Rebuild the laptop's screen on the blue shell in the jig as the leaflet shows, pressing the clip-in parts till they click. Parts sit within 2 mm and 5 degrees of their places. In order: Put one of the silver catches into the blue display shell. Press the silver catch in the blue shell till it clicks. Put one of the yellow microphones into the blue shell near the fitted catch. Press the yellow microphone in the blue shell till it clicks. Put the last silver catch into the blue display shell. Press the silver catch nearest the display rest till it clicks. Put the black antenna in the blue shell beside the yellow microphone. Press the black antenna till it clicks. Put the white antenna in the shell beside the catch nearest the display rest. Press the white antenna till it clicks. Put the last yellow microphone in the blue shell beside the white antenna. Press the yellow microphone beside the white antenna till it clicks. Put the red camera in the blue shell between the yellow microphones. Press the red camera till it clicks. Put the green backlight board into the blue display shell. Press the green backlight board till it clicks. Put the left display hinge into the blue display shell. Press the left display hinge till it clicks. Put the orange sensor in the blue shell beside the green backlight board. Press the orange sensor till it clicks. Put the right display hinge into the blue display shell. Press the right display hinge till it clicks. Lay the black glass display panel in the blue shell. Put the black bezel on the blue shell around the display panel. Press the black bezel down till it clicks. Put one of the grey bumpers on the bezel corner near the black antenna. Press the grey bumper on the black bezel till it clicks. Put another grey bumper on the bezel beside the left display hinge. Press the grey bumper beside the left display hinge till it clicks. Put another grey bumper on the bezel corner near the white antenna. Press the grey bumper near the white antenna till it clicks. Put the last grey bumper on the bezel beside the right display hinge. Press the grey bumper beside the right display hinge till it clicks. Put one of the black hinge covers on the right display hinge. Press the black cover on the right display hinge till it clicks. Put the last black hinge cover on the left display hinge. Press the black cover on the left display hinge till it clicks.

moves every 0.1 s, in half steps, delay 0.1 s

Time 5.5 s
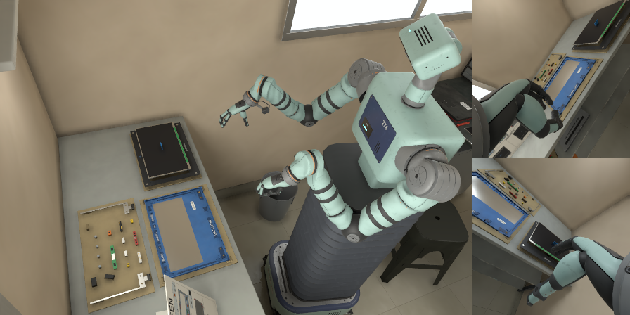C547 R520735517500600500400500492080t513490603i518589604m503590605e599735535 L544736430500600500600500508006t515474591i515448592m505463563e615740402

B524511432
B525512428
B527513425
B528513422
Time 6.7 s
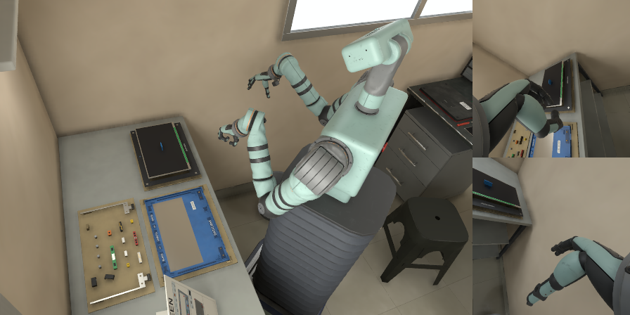C547 R549735571500600500418500557080t513490603i518589604m503590605e621735536 L513736488500600500582500443006t515474591i515448592m505463563e552740421

B523511435
B521510441
B519509447
B517508453
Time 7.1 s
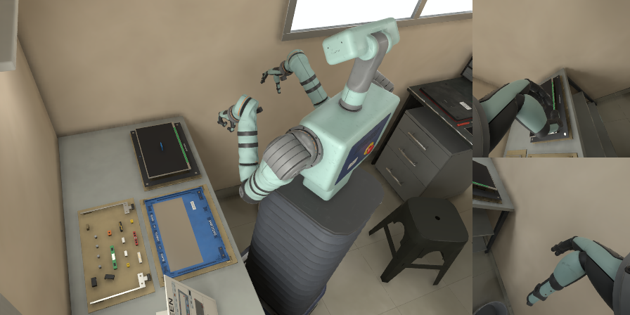C547 R563735582500600500430500572080t513490603i518589604m503590605e627735533 L511736508500600500570500428006t515474591i515448592m505463563e537740435

B514507460
B511506467
B509505475
B506503484
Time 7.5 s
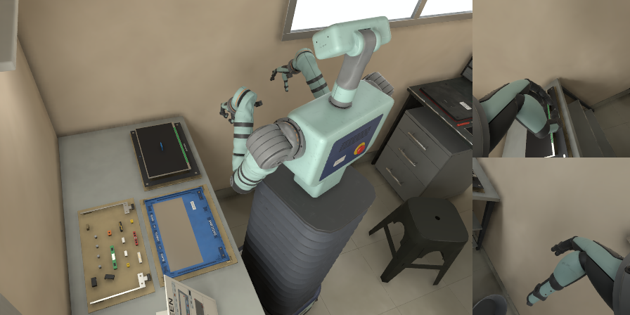C547 R572735587500600500439500579080t513490603i518589604m503590605e631735531 L513736520500600500561500421006t515474591i515448592m505463563e529740445

B503501492
hold
hold
hold
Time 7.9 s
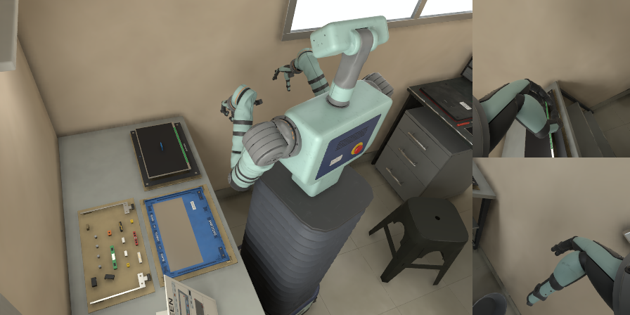C547 R574735588500600500441500581080t513490603i518589604m503590605e631735530 L513736522500600500559500419006t515474591i515448592m505463563e527740447

hold
hold
L497498497
L490508489500494496500
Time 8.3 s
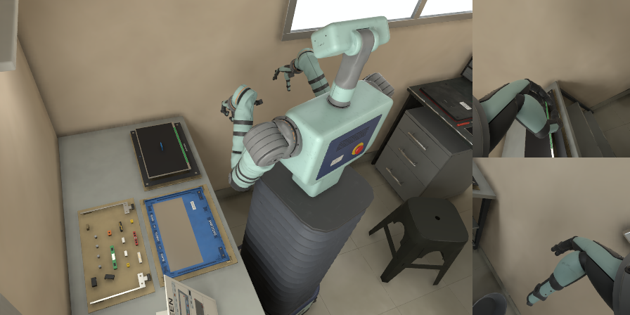C547 R574735588500600500441500581080t513490603i518589604m503590605e631735530 L513736522500600500559500419006t515474591i515448592m505463563e527740447

L469530467498480488500
L440558433499464482500
L414580395499448478500
L398596353497434477500e513520379
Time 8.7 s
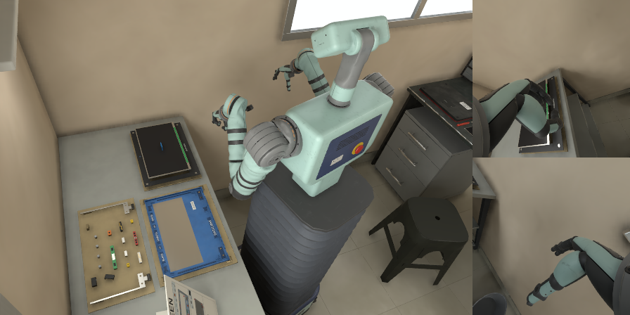C547 R574735588500600500441500581080t513490603i518589604m503590605e631735530 L504745512511599500574492433006t515474591i515448592m505463563e527743440

L390600311493422482500e521510356
L392588275491416490500e531494343
L404564254491418500500e539476338
L420532246486424512500e543458344
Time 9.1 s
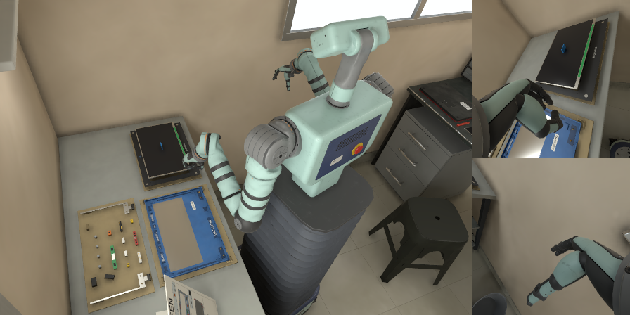C547 R574735588500600500441500581080t513490603i518589604m503590605e631735530 L478767462520598507598480492006t515474591i515448592m505463563e534743400

L438500260486434518500e542444361
L454478293486448522500e537440385
L468466338487462520500e530444411
L480466391488476517500e521458441
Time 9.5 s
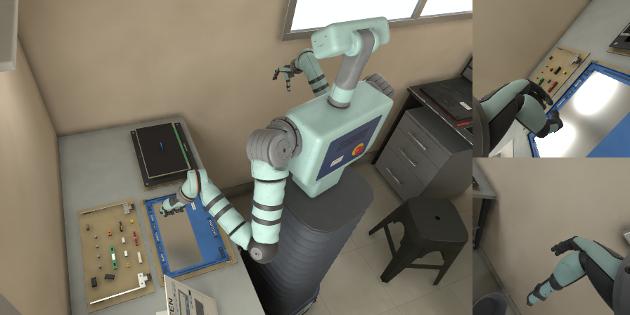C547 R574735588500600500441500581080t513490603i518589604m503590605e631735530 L468765420506600504595493530006t515474591i515448592m505463563e541733378

L490478443492488509500e512476472
L497492481e504492491
hold
hold
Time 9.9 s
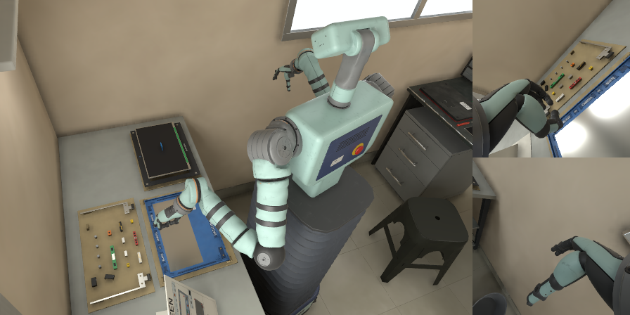C547 R574735588500600500441500581080t513490603i518589604m503590605e631735530 L465762409500600500593500538006t515474591i515448592m505463563e544727370

hold
hold
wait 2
L501498503
hold
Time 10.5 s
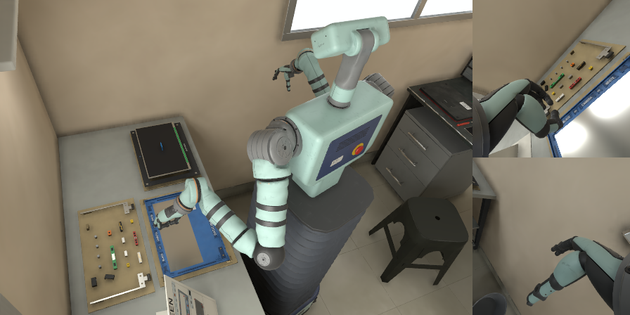C547 R574735588500600500441500581080t513490603i518589604m503590605e631735530 L465762409500600500593500538006t515474591i515448592m505463563e544727370

hold
L489506495504500502500
L473516486506500502500
L455530478509500504500
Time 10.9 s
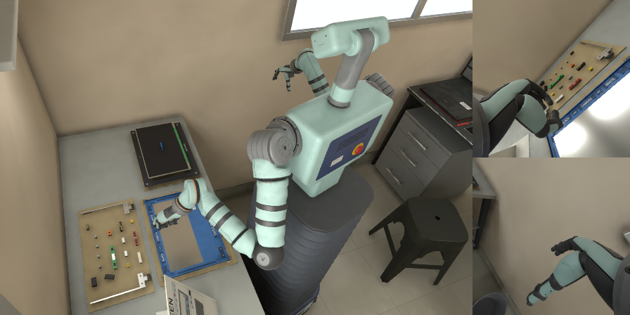C547 R574735588500600500441500581080t513490603i518589604m503590605e631735530 L463764408499600502593500538006t515474591i515448592m505463563e543727369

L438542473515502506500
L427550468517502507500
L424554465518502508500e458486486
L424552465518502508500e454488491
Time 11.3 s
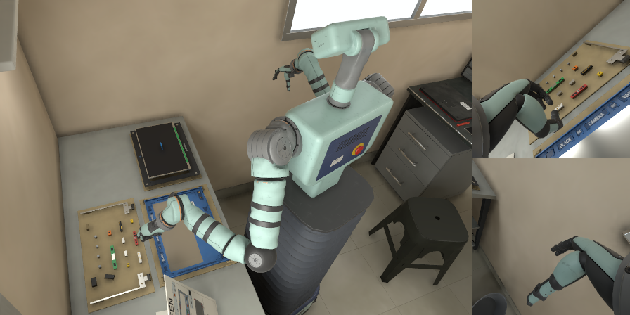C547 R574735588500600500441500581080t513490603i518589604m503590605e631735530 L447775402495599514593499537006t515474591i515448592m505463563e535724366

L426550466518502510500e452494499
L436542472516500509500
L449534478512500507500
L463524484508500506500
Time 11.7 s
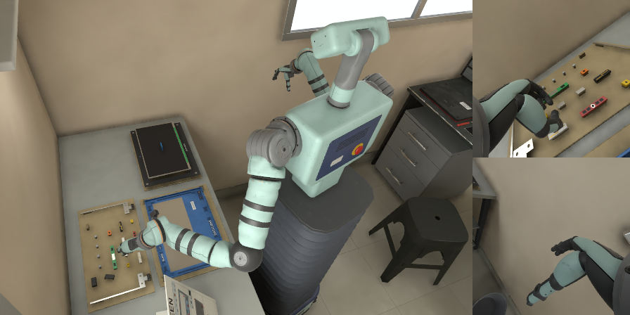C547 R574735588500600500441500581080t513490603i518589604m503590605e631735530 L433785396490596525593500536006t515474591i515448592m505463563e525723366

L478514490506500502500
L492504494
hold
hold
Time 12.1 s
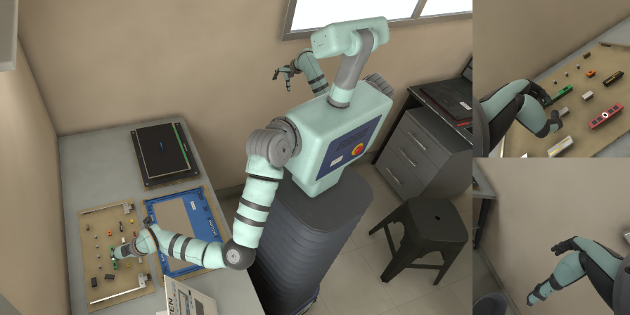C547 R574735588500600500441500581080t513490603i518589604m503590605e631735530 L429788394489596528593500536006t515474591i515448592m505463563e522723367

hold
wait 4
L499506513500498500500
L498516521
L497518516499498502500
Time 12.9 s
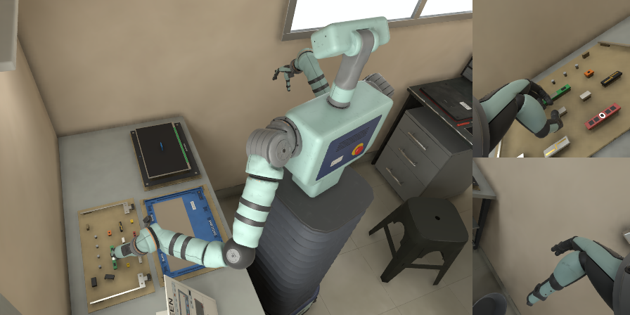C547 R574735588500600500441500581080t513490603i518589604m503590605e631735530 L429790397489595528593500537006t515474591i515448592m505463563e522725369

L499516508t500496500i500503500
L501510503t500494500i500505500
Li500505500
Lt500496500i501505500
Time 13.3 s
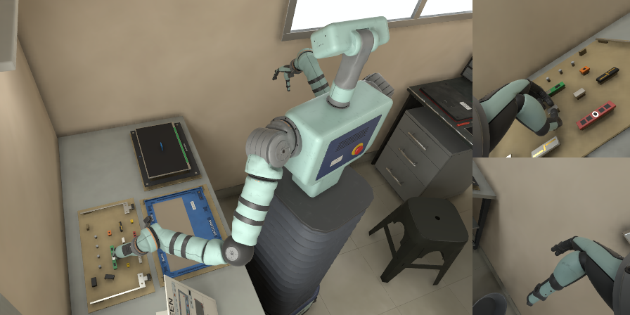C547 R574735588500600500441500581080t513490603i518589604m503590605e631735530 L429793398488595527593500537000t515470591i515451592m505464563e522727371

L502498501t500501499i500501499
Lt500499498i500503498m500500498
Lm500500497
Lt501497498i501504498
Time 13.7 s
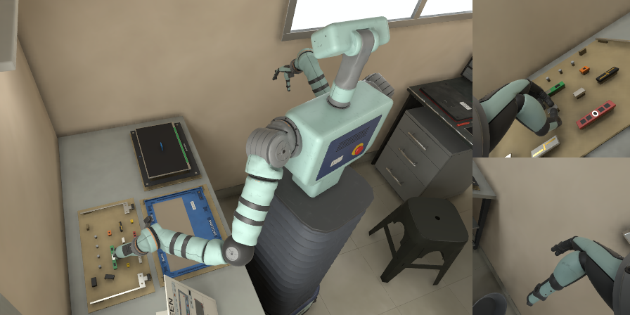C547 R574735588500600500441500581080t513490603i518589604m503590605e631735530 L429793398488595527593501537000t515470590i515452592m505464561e522727372

Lm500500497
Lt500497499
Lm500500497
L500494500
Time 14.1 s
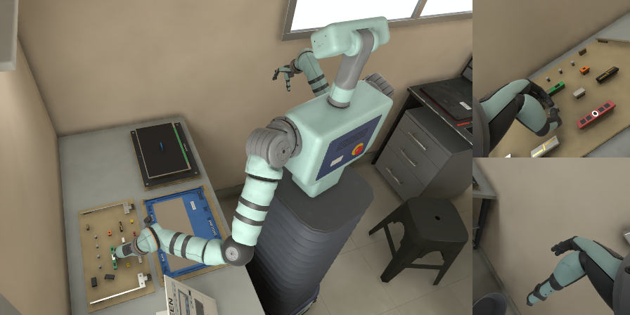C547 R574735588500600500441500581080t513490603i518589604m503590605e631735530 L429793398488595527593501537000t515470590i516452592m505464558e522727372

L503482499
L510470498m500499498
L535470489500498500500
L564474478
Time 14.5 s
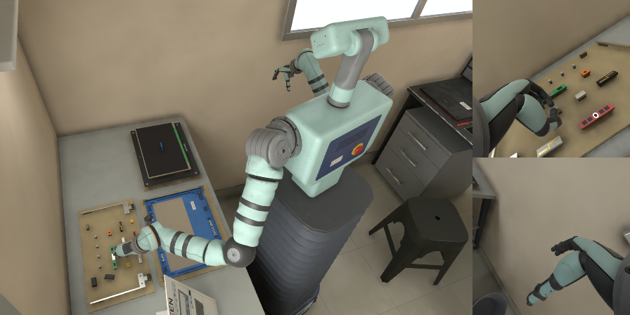C547 R574735588500600500441500581080t513490603i518589604m503590605e631735530 L432788397488596527593500538000t515470590i516452592m505463555e526725369

L584484471
L591494470500498500500
L593498471
L588498473501498498500e580472482
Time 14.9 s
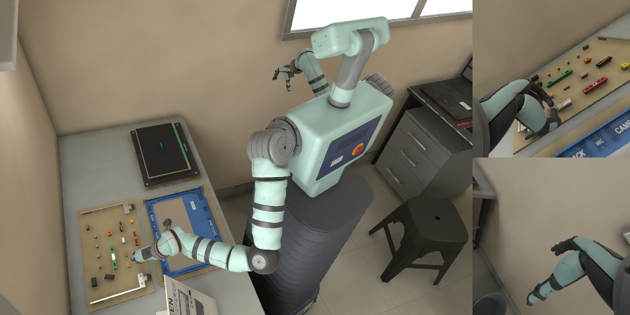C547 R574735588500600500441500581080t513490603i518589604m503590605e631735530 L449787391488596527592501539000t515470590i516452592m505463555e539723365

L573500477e565474487
L558506482500498500500e553482494
L535512489e532492501
L517514496e512500503
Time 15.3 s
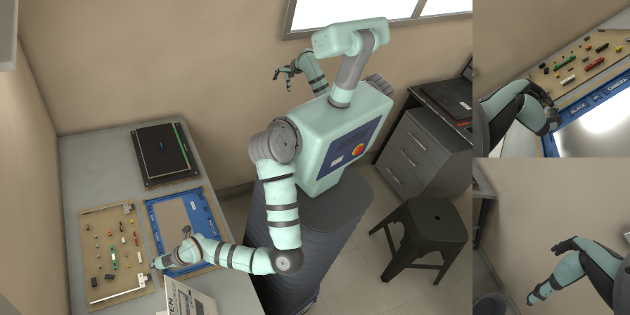C547 R574735588500600500441500581080t513490603i518589604m503590605e631735530 L464788386488596527591501541000t515470590i516452592m505463555e554718363

L505508498e504500502
hold
hold
hold
hold
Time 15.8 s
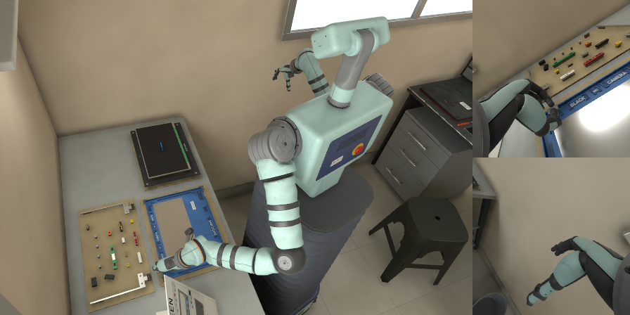C547 R574735588500600500441500581080t513490603i518589604m503590605e631735530 L465790386488596527591500540000t515470590i516452592m505463555e556718363

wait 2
L500502500
L500508500
L501508503
L501506503i500502499
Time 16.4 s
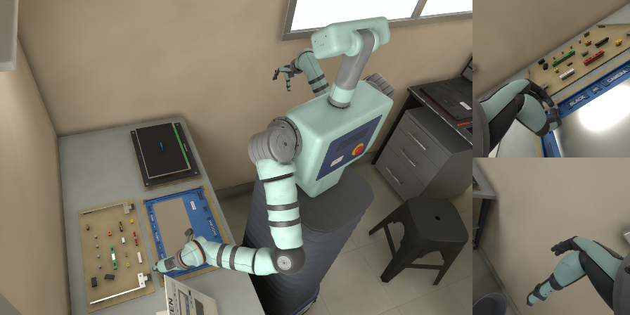C547 R574735588500600500441500581080t513490603i518589604m503590605e631735530 L465791386488596527591500540000t515470590i516452592m505463555e556719364

L500504500t500499500i500501500
Lt500501500i500499500
L500498500t500502500
Lt500503500i500497500
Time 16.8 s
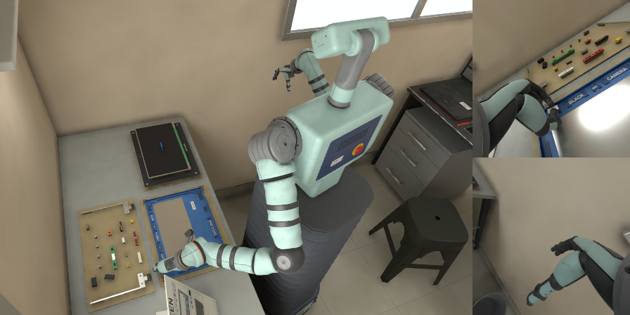C547 R574735588500600500441500581080t513490603i518589604m503590605e631735530 L465792386488596527591500540001t515471590i516452592m505463555e556719364

Lt500503500i499496500m500501503
Lm500500505
Lm500500505
Li500499500m500500504
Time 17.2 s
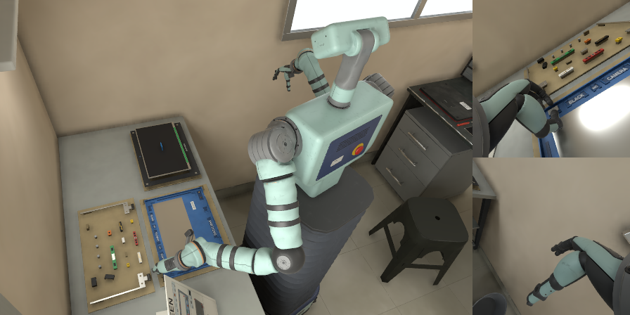C547 R574735588500600500441500581080t513490603i518589604m503590605e631735530 L465792386488596527591500540005t515473590i515448592m505463559e556719364

hold
L500490500
L496484498m500500501
L486490496500506500500m500500501
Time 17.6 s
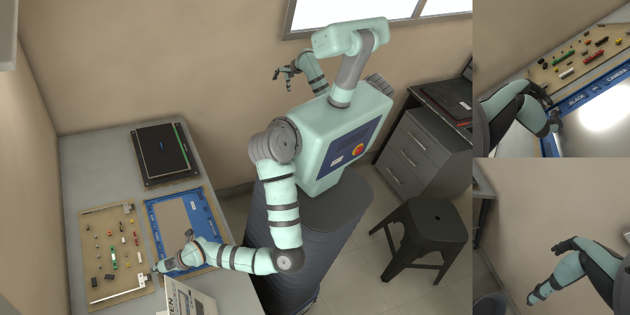C547 R574735588500600500441500581080t513490603i518589604m503590605e631735530 L464791386488596527591500540006t515474590i515447592m505463561e556719364

L479498493500510500500
L485506494
L494510498500502500500
L499512502
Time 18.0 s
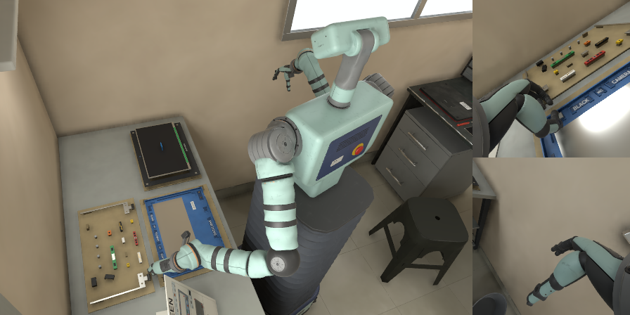C547 R574735588500600500441500581080t513490603i518589604m503590605e631735530 L461792384489596527593500536006t515474590i515447592m505463562e551717361

L502514501
L502516501
L499518502t499501503
L497516501
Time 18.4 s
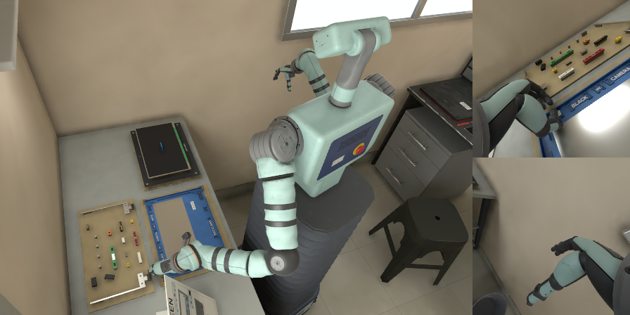C547 R575735588500600500441500581080t513490603i518589604m503590605e631735530 L462793385489596527593501536004t515472587i515447592m505463562e551718361

Lt499503505
hold
Lt498505506
L496512500
L496500500
L492484499t498506507
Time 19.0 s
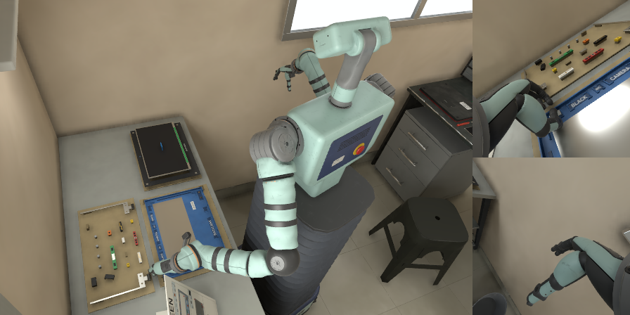C547 R575735588500600500441500581080t513490603i518589604m503590605e631735530 L462793385489596527593500536004t515472588i515447592m505463562e550718361

L470470500t498506505
L443464501502502501500t500502501
L421476501t501498497
L410490501t501497497
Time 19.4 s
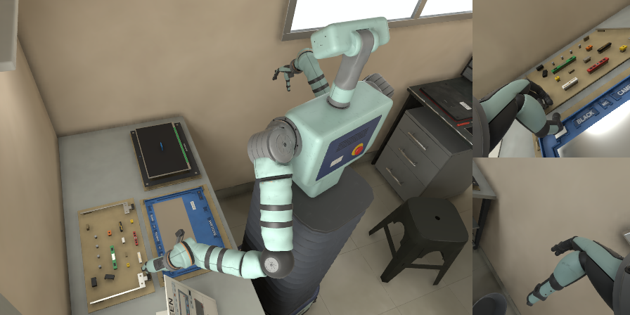C547 R574735588500600500441500581080t513490603i518589604m503590605e631735530 L453787385490595528594500535009t514477594i515447592m505463562e541716358

L417498501
L432498501
L452496501
L471496501t500499499
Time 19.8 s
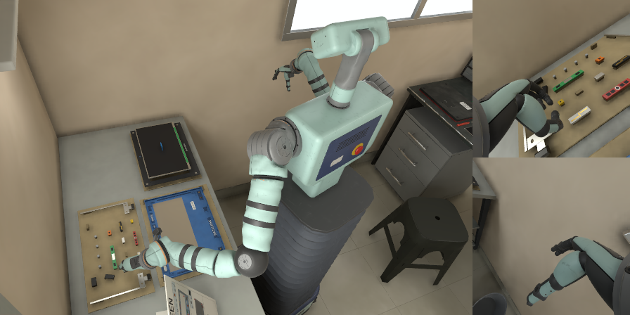C547 R574735588500600500441500581080t513490603i518589604m503590605e631735530 L436787385490595528594500535006t514474591i515447592m505463562e526716360

L489496500
hold
hold
L502498501
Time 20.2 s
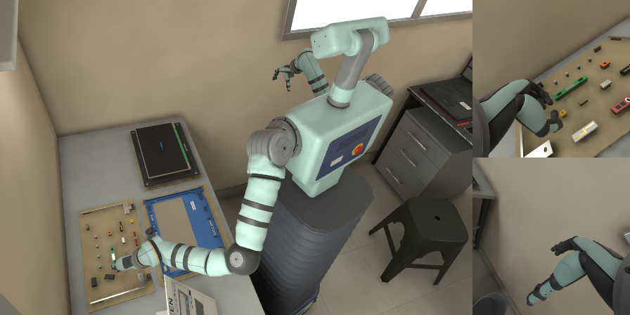C547 R574735588500600500441500581080t513490603i518589604m503590605e631735530 L433787385490595528594500535005t514473590i515447592m505463562e524716360

hold
hold
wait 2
L502508510
L502518516500496500500
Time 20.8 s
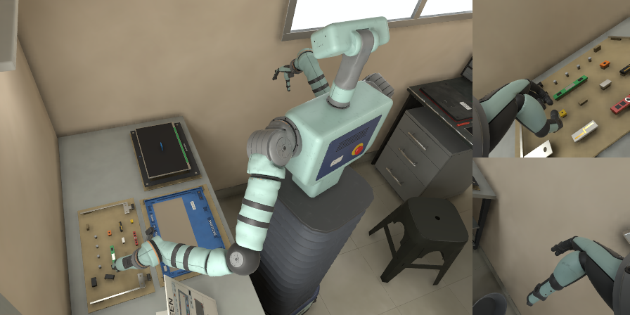C547 R574735588500600500441500581080t513490603i518589604m503590605e631735530 L433788385489595528594500535005t514473590i515447592m505463562e524716361

L501518513
L501514507t500499500i500503500
L501508503t500496500i500505500
L500502500i500505500
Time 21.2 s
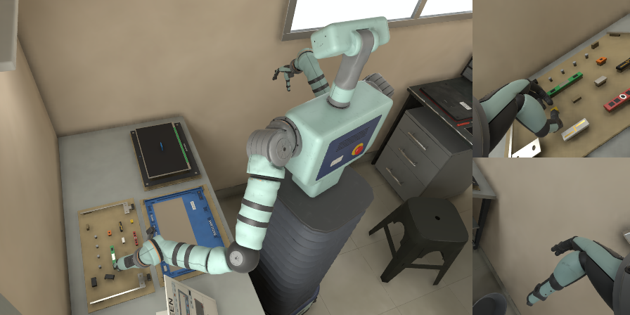C547 R574735588500600500441500581080t513490603i518589604m503590605e631735530 L433792387489595528593500537004t514473590i515449592m505463562e524721364

Li501505500
L502498501t500497500i501505499
Lt500500499i500502498
Lt500499498i500503497m500500498
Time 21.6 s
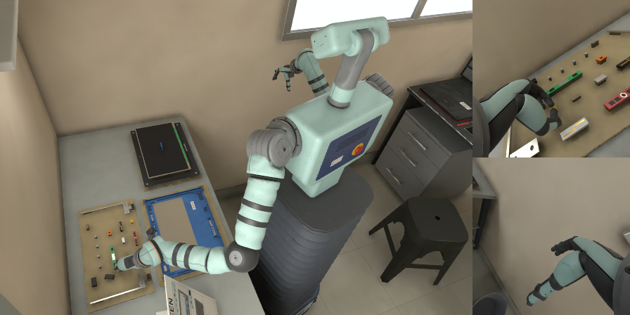C547 R574735588500600500441500581080t513490603i518589604m503590605e631735530 L433793387489595528593500537000t514470591i516453592m505463562e524721364

Lt501498498m500500497
Lt501496499i501503499
Lm500500497
hold
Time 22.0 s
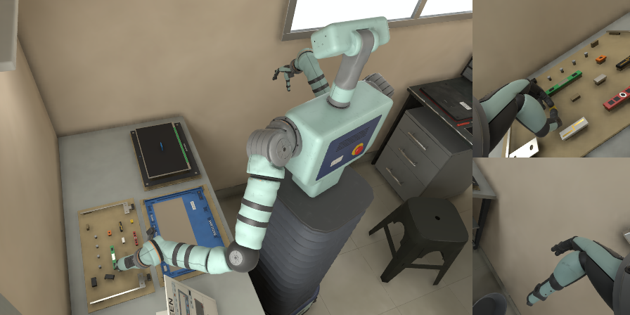C547 R574735588500600500441500581080t513490603i518589604m503590605e631735530 L433793387489595528593500537000t515471590i516453591m505463559e524721364

L502494501
L504482502m500500498
L508470506
L533470525500498500500t500498499i500503499
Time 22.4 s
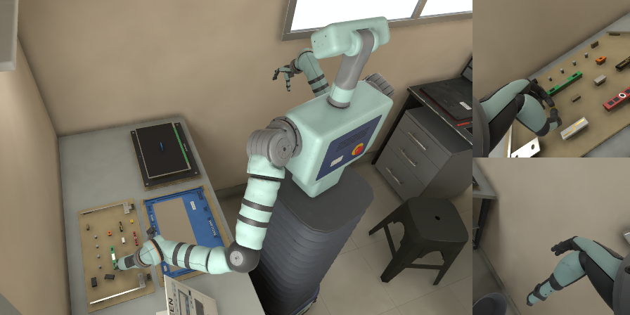C547 R574735588500600500441500581080t513490603i518589604m503590605e631735530 L433791387489595528593500537000t515470590i516453592m505463557e525720364

L559476545500496500500i500502499
L573484558499496502500e570526519
L578492562500496500500m500500501e571526526
L569498556500496500500t500497499i500503499e563524530
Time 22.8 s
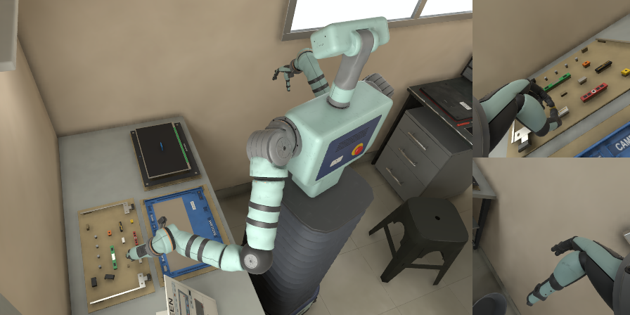C547 R574735588500600500441500581080t513490603i518589604m503590605e631735530 L444787396488596527592501539000t515470590i516453592m505463556e536724365

L555504543500496500500t500496498
L535512526m500500499
L516516513t501497499
Lm500499500
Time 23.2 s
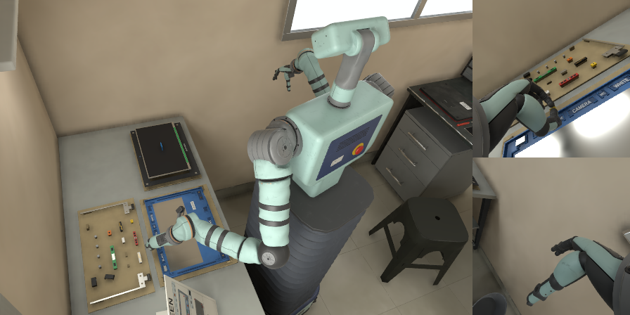C547 R574735588500600500441500581080t513490603i518589604m503590605e631735530 L456788405487596527591501541000t514470590i515453592m505463557e548728372

Lm500500501
L500498500
hold
hold
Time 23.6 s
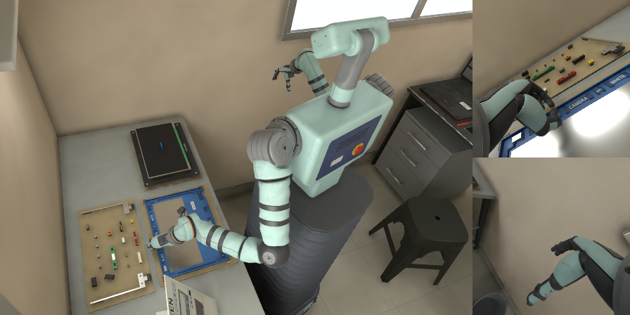C547 R574735588500600500441500581080t513490603i518589604m503590605e631735530 L457789406487595527591500541000t515470591i515453592m505463557e548729372

hold
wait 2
L503504499
L503508499
L501508498
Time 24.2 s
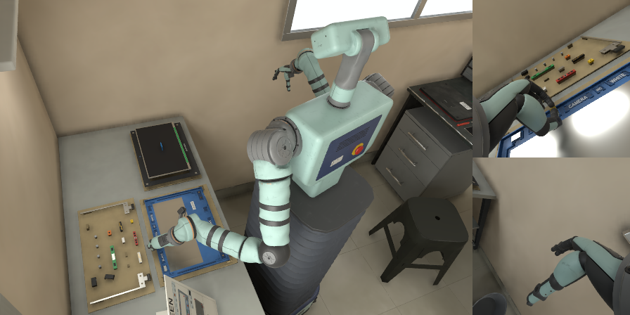C547 R574735588500600500441500581080t513490603i518589604m503590605e631735530 L457790406487595527591500541000t515470591i515453592m505463557e548729373

L500506500t500498499i500502499
L502504501t500499500i500501500
L502502501t500501500i500499500
Lt500502500i500498500
